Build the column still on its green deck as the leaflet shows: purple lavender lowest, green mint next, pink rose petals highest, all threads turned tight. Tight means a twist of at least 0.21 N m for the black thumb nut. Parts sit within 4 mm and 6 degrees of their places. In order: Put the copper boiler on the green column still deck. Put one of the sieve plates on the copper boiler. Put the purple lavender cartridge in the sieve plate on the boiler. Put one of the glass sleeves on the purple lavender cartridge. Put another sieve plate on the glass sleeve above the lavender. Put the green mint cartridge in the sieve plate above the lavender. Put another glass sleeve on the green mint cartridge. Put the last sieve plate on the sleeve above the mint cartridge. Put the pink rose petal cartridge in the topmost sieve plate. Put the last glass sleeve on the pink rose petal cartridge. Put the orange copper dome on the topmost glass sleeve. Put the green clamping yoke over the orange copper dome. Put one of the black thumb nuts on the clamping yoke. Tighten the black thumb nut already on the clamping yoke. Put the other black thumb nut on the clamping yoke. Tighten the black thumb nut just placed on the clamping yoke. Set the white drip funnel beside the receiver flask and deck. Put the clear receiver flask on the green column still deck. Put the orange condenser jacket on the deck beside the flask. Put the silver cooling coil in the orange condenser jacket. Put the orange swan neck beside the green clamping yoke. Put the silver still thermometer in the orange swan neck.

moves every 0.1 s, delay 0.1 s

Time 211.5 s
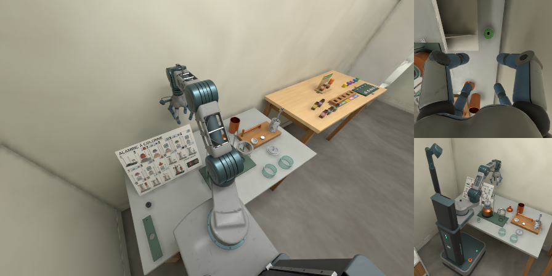C548 R458643420500600499526501596084t500448657i551500657m500551657r448500657e492568359

R476548495
R479549494
R483550493e487517507
R485551493e488519507
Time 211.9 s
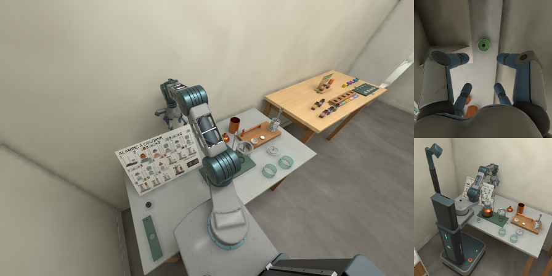C548 R449661419500600499526501596084t500448657i551500657m500551657r448500657e486574362

R489550494e489521508
R491547495
R495538497
R498527498
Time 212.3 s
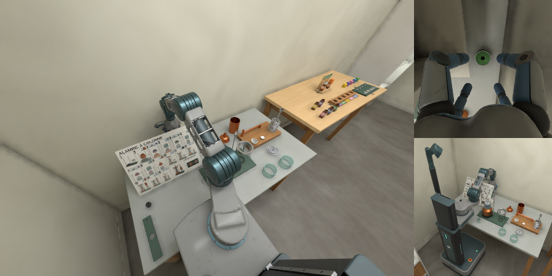C548 R444683416500600499526501597084t500448657i551500657m500551657r448500657e481583365

R499514499
hold
hold
hold
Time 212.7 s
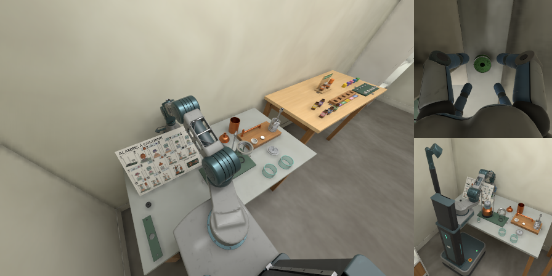C548 R443690416500600500526501597084t500448657i551500657m500551657r448500657e479587367

R501508500t500505500i495500500m500495500r505500500
R501517499501500500500
R501523499t500505500i495500500m500495500r505500500
R500523499t500503499i495500499m500495499r505500499
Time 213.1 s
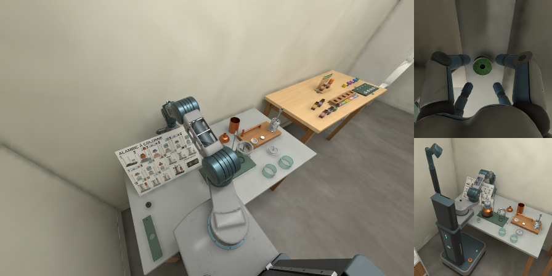C548 R443695416499600500526500597076t500452658i548500657m500548658r452500657e479588367

R501520500t500509498i486500497m500486497r514500497
R501515501t500503499i495500499m500495499r504500499
R501508500t500498501i503500501m500503501r497500501
R500503500
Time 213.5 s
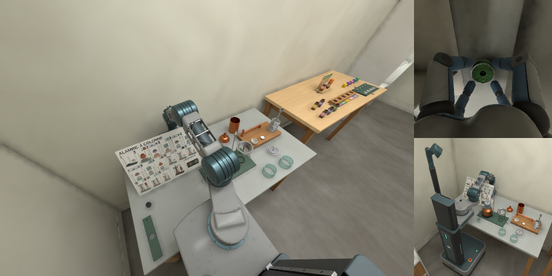C548 R443703416500600500526500597062t500458656i539500656m500539656r460500656e477593369

Rm500505501
hold
Rt500506500i494500500m500494500r506500500
Rt500512500i488500500m500488500r512500500
Rt500512500i488500500m500488500r512500500
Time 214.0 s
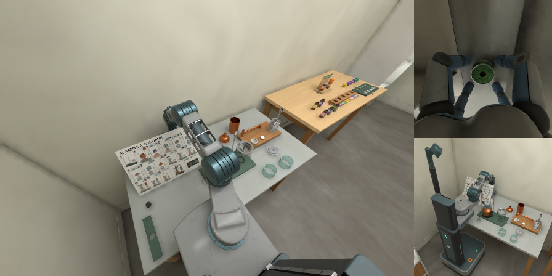C548 R443703416499600501526500597066t500458658i542500657m500542657r457500657e477594369

Rt500502500i498500500m500499500r501500500
Rt500509497i487500496m500487496r513500496
Rt500520492i471500487m500471487r529500487
Rt500529486i458500476m500458476r542500476
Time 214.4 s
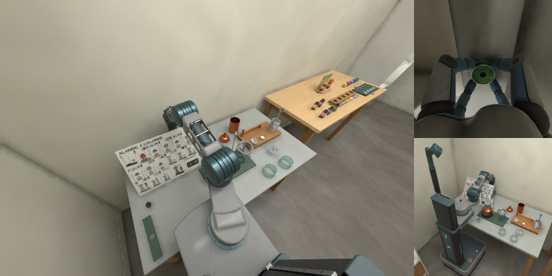C548 R443703416499600501526500597049t500466657i534500657m500534657r466500657e477594369

Rt500527486i459500476m500459476r541500476
R500497500t500525488i462500478m500462478r538500478
R500486500500500499500t500524488i464500479m500464479r536500479
R500472500t500523489i465500480m500465480r535500480
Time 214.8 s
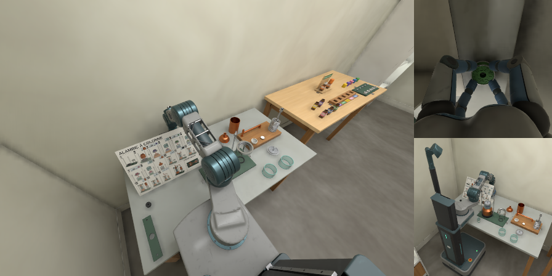C548 R443703416499600500526500597042t500470656i530500656m500531656r469500656e477594369

R501458501t500522490i466500481m500465481r534500481
R504450502m500466481r534500482
R506447503
R508447503
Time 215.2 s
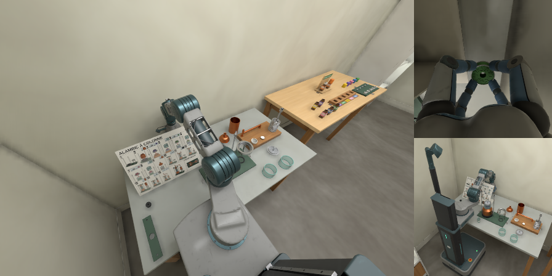C548 R444686416500600501526499597042t500470656i530500656m500531656r469500656e480584365

R510447504t500521490i467500482m500467482r533500482
R512447504e517482492
R515448503e518483492
R518449502499498500500
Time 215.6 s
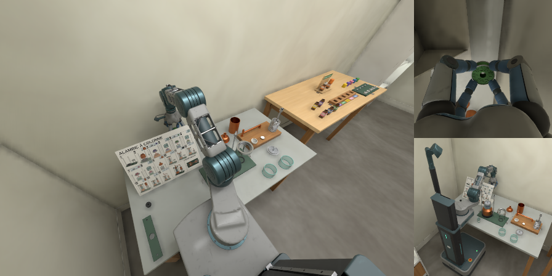C548 R448664418500600501526499597042t500469656i530500656m500531656r469500656e486574361

R522451499499491500500
R526454497499483499500
R532458493499477499500
R536463488500473500500
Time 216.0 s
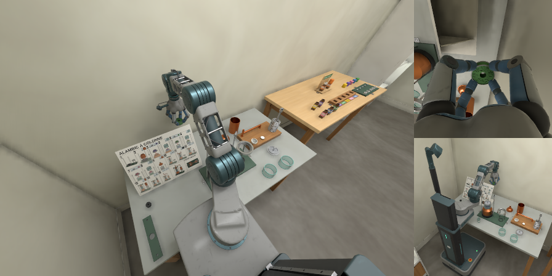C548 R457643417500600501513499599042t500469656i530500656m500531656r469500656e494566356

R540470482500472500500
R542477477499472499500
R542485472499472499500
R542491468499472499500
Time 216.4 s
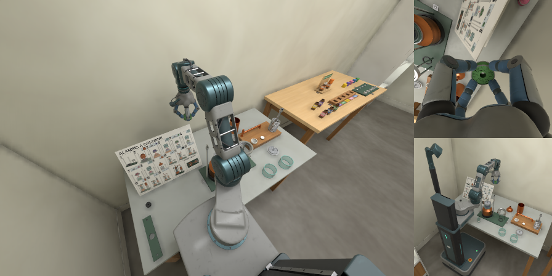C548 R474629410500600501473499596042t500469656i530500656m500531656r469500656e508557347

R541495464499472500500
R538499461499472500500
R536502460499472499500
R535504459499472499500
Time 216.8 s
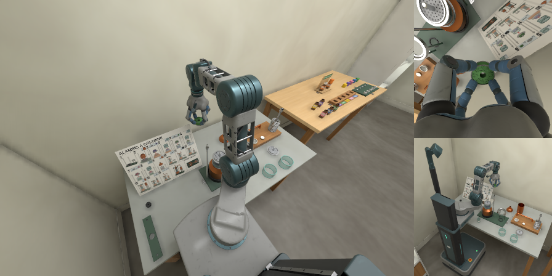C548 R491627395499600501436499577042t500469656i530500656m500531656r469500656e524550331

R534507458499472500500
R533509457499473500500e535499463
R531512457499475499500
R530515458499478499500
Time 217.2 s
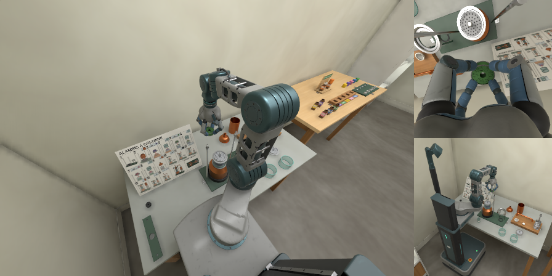C548 R506630377500600501411499545042t500469656i530500656m500531656r469500656e539548314

R526520461499487500500
R522524466
R514525478
R506522490
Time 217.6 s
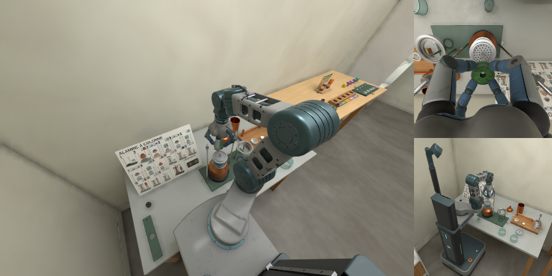C548 R517638361500600501403499525042t500470656i530500656m500531656r469500656e549550300

R502513497
hold
hold
hold
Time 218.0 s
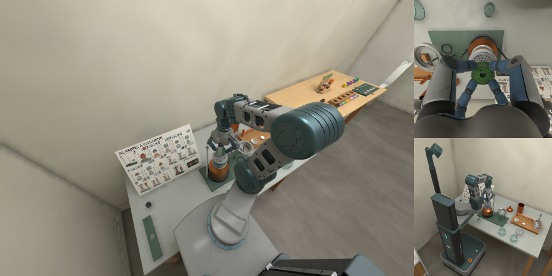C548 R519644358500600500403500526042t500469656i530500656m500531656r469500656e550550299

hold
hold
R500501500e502499504
R500503501e503498505
R500504501500499500500e501499505
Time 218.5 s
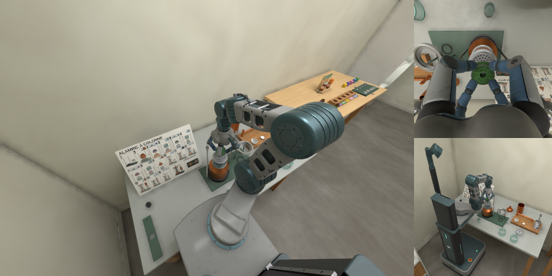C548 R519644358500600500403500526042t500470656i530500656m500531656r469500656e551549300

R500505501e500499504
R500505500e500499504
R500506500e501499504
R500506500e501499504
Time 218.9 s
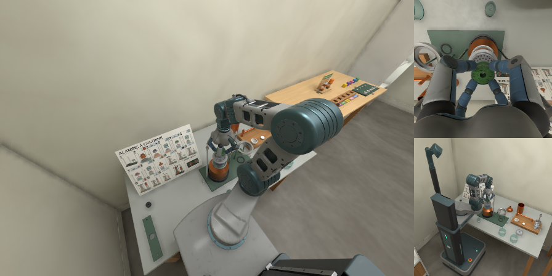C548 R519646358500600500403500525042t500470656i530500656m500531656r469500656e551549302

R500505500
R500505500
R500506500
R500506500
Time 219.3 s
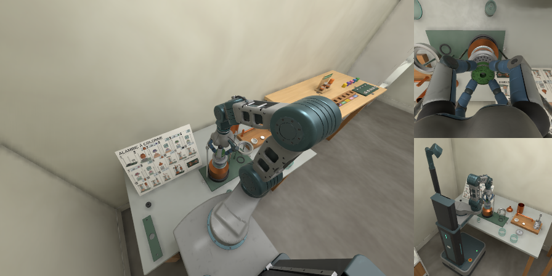C548 R519649358500600500403500525042t500470656i530500656m500531656r469500656e551549304

R500505500
R500505500
R500506499
R500506500
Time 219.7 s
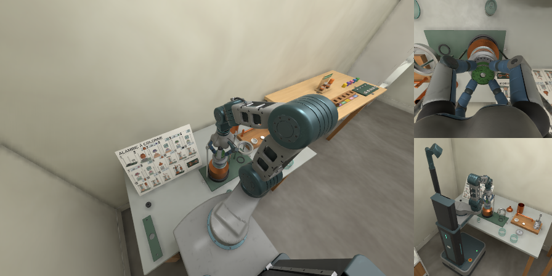C548 R519651358500600500403500525042t500470656i530500656m500531656r469500656e550548305

R500505500e501500505
R500505500t500520491m500466482e502500505
R500506499e501500504
R499505500
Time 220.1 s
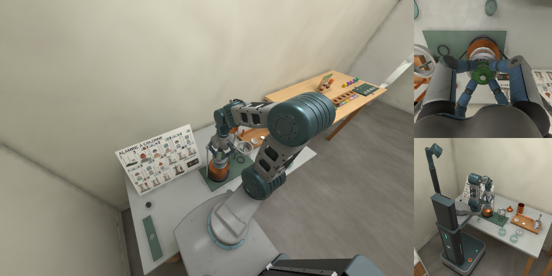C548 R519654358500600500403500525042t500469656i530500656m500531656r469500656e550548307

R500502500
hold
hold
R500501500t500511496i482500492m500482492r518500492
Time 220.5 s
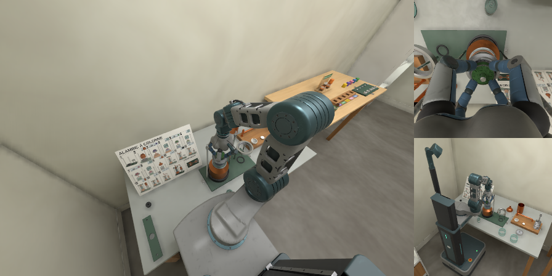C548 R519654358500600500403500525044t500468656i531500656m500531656r468500656e550548307

R500500500t500499500i501500500m500499500r500500501
Rt500498500i502500500m500502500r498500500
Rt500496500i504500500m500504500r496500500
Rt500492500i508500500m500509500r492500500
Rt500491501i509500501m500510501r491500501
Rt500494501m500507501
R500498500t500494501i507500501m500507501r493500501
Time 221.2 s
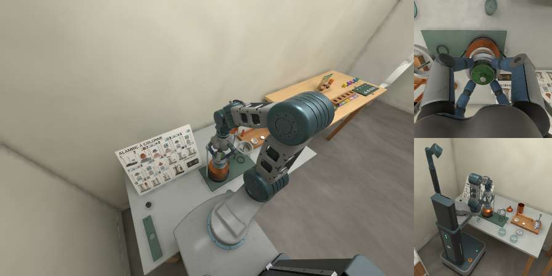C548 R519655358500600500403500525060t500460656i539500657m500539657r461500657e550548307

R501486501t500484500i517500500m500517500r483500500
R503473502t500477500i523500500m500523500r477500500
R510466507
R519465514
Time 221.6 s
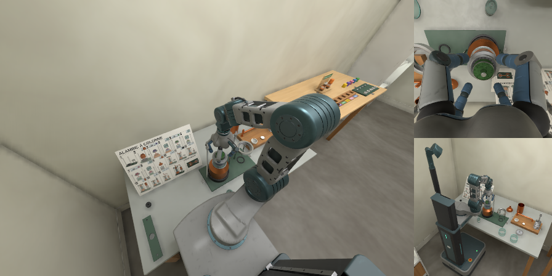C548 R520647359500600500403500525100t500440657i558500658m500559658r442500658e553548303

R531471521t500497500
R540480525i502500500
R545490525
R548497522
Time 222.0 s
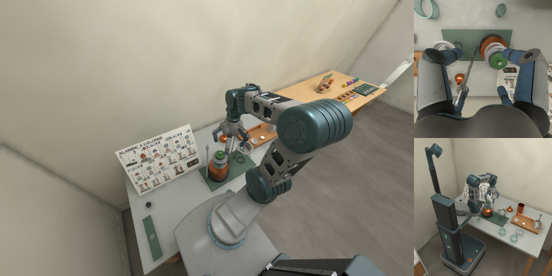C548 R531636367500600500403500525112t500435657i565500657m500565657r435500658e554548302

R550503516
R552508511
R552512505
R550517499
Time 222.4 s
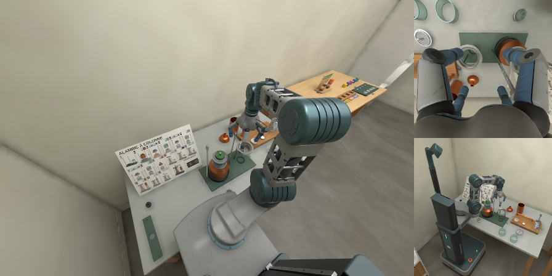C548 R553637374499600500403499525112t500434657i565500657m500565657r435500658e556549306

R548522494
R545526490
R542530487
R539533486
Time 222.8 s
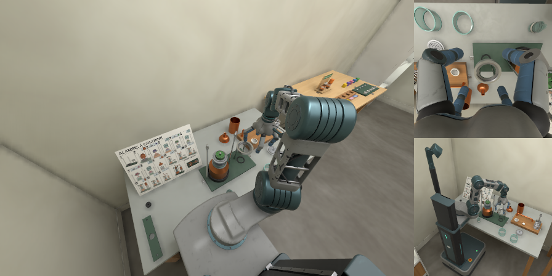C548 R573646372499600500403499525112t500434657i565500657m500565657r435500658e561550308

R536536486e519508507
R533539486e520510509
R530541485e520512511
R528543486
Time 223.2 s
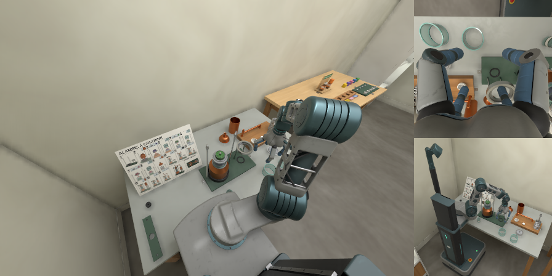C548 R589661366499600500403500525112t500434657i565500657m500565657r435500658e569553312

R525543487
R522540488
R516533491
R509524494
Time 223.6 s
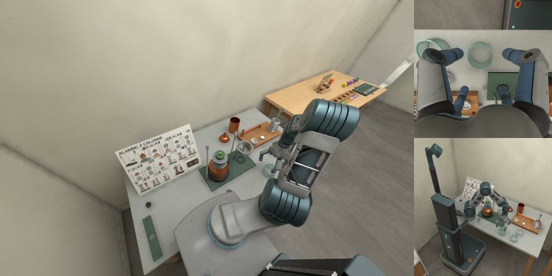C548 R600679360499600500403499525112t500434657i565500657m500565657r435500658e578560318

R504513497
hold
hold
hold
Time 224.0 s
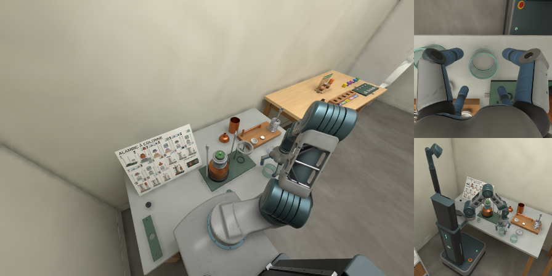C548 R603686359500600500403500525112t500434657i565500657m500565657r435500658e582563321

hold
hold
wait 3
R499514501t500505500i495500500m500495500r505500500
R498527501
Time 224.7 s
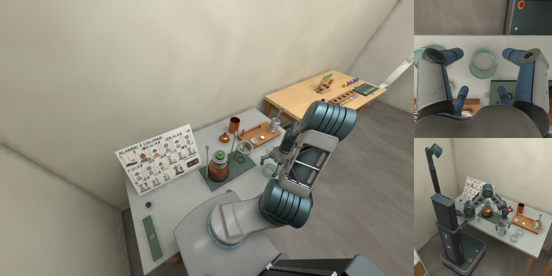C548 R603686359500600500403500525112t500434657i565500657m500565657r435500658e581563321

R499530501t500505500i495500500m500495500r505500500
R500524500t500504500i495500500m500494500r505500500
R499514500t500510499i486500499m500486499r514500499
Rt500501500i499500500m500499500r501500500
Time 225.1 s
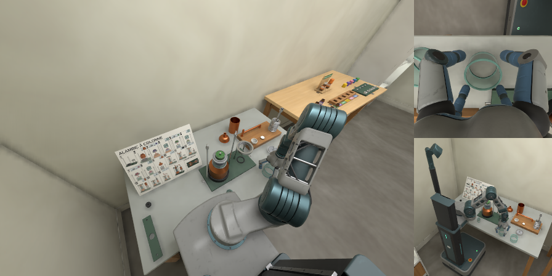C548 R602698359500600500403500525098t500441657i559500657m500558657r441500658e585569328

Rt500498500i503500500m500503500r497500500
hold
hold
Rt500506500i493500500m500493500r507500500
Rt500512500i488500500m500488500r512500500
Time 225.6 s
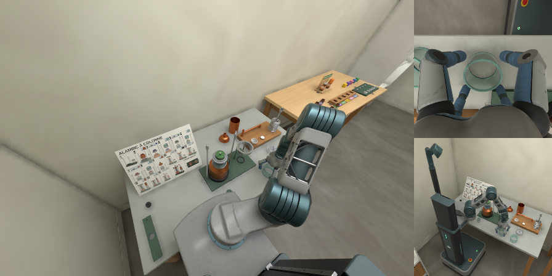C548 R602698359500600500403500525098t500441657i559500657m500558657r441500657e585570328

Rt500512500i488500500m500488500r512500500
Rt500504499i494500499m500494499r506500499
R500500500t500512497i480500495m500480495r520500495
Rt500523493i465500488m500465488r535500488
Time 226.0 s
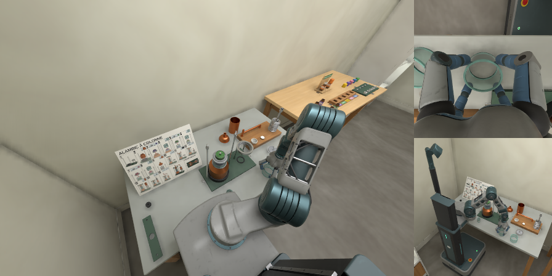C548 R602698359500600500403500525078t500452657i548500657m500548657r452500657e585570329

R500498500t500529490i457500482m500457482r543500482
R500486500t500527491i459500483m500459483r541500483
R499472501t500525492i461500484m500461484r538500484
R495460505t500523493i463500486m500463486r537500486
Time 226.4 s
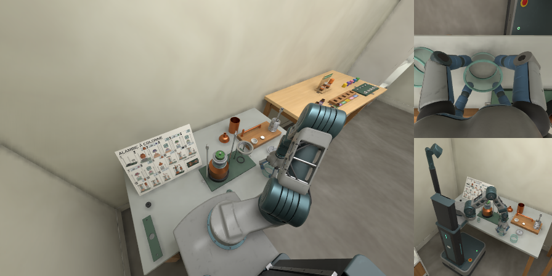C548 R602696359500600500403500525073t500454656i546500657m500546657r454500657e584569327

R491454509i464500487m500464487r535500487
R487452514t500522494i465500487m500465487r534500487
R483453516i466500487
R478456520e482488488
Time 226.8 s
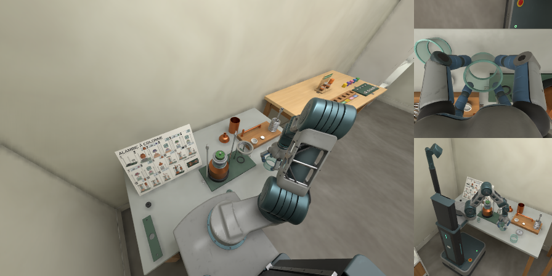C548 R599677363500600501403500525073t500454656i546500657m500546657r454500657e577559319

R475459523t500521494i466500488m500466488r533500488
R473461523
R471463525
R469465525i467500488
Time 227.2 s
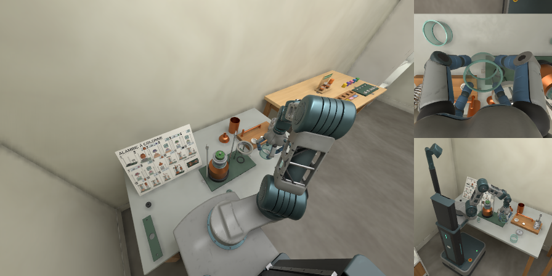C548 R589659372500600501403500525073t500454656i546500657m500546657r454500657e569554315

R467466525
R465467524
R463469523
R462470520
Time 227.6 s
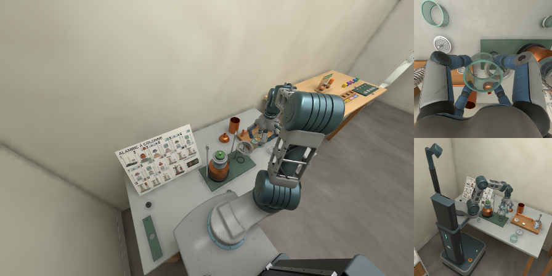C548 R575645382500600500403500525073t500454656i546500657m500546657r454500657e562552317

R460471518
R458472515
R456474511
R454475505
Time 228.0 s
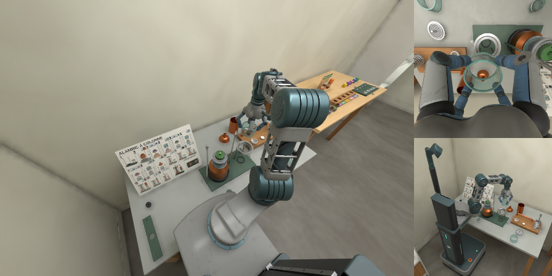C548 R555630391500600500403500525073t500454656i546500657m500546657r454500657e553551320

R453477499
R453480492
R453484485
R454489478e495498488
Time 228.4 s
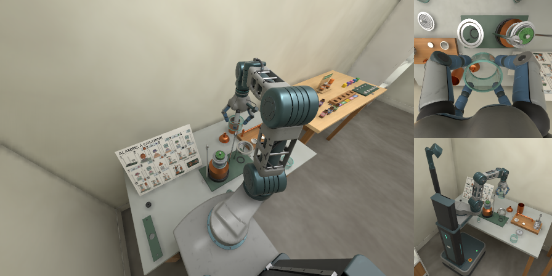C548 R537622390500600500403500525073t500454656i546500657m500546657r454500657e548550319

R457494473
R465502466
R472511462
R485521460
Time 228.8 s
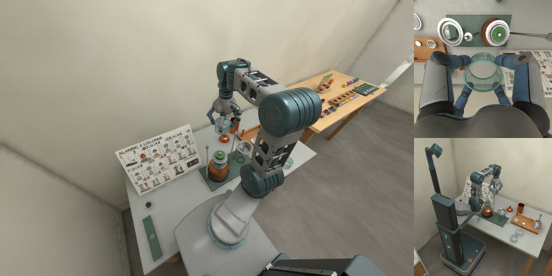C548 R519620379501600501403500525073t500454656i546500657m500546657r454500657e547549312

R498530461
R507534467
R511534475
R509530484
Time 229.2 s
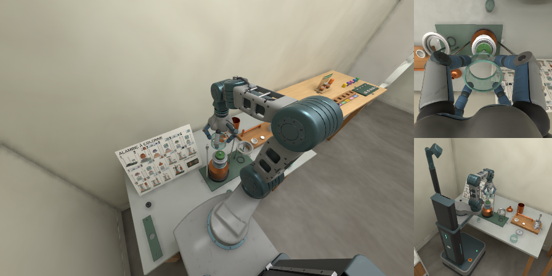C548 R516631363501600501403500525073t500454656i546500657m500546657r454500657e552549302

R506525492
R503523498
R501521500
R500513500
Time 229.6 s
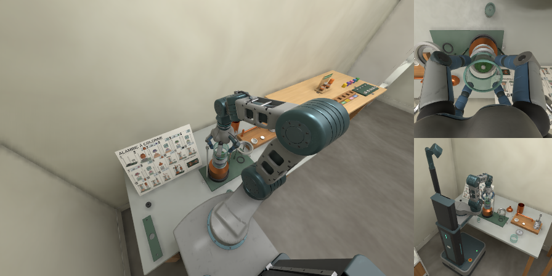C548 R519643358500600500403500525073t500454656i546500657m500546657r454500657e553549302

hold
hold
hold
R500501500
R500503499
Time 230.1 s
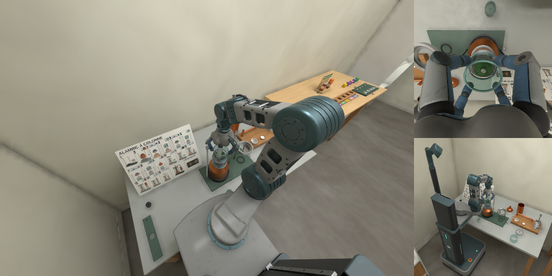C548 R519646358500600500403500525073t500454656i546500657m500546657r454500657e552548303

R500504499
R500504500
R500504500
R500504500
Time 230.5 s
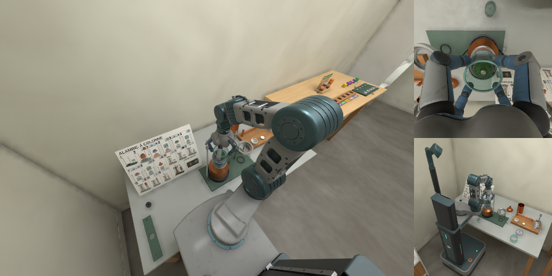C548 R519648358500600500403500525073t500454656i546500657m500546657r454500657e551548304

R500504500
R500504500
hold
R500501500
